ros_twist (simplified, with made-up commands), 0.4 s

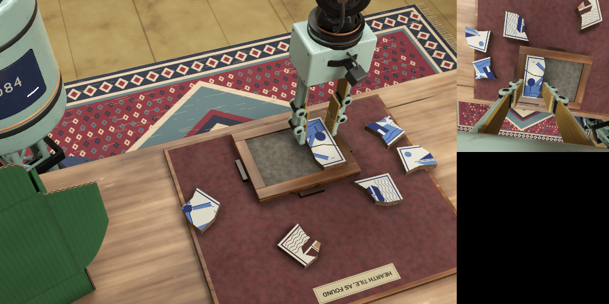R 616 362 60, 0 -1 -100, -46 -89 1, 54. Camera 988 -267 900, -43 44 -79, 72 70 0

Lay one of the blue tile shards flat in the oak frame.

twist: {linear: {x: -0.001, y: 0.000, z: 0.000}, angular: {x: 0.00, y: 0.00, z: 0.00}}
gripper: {position: 0.064}
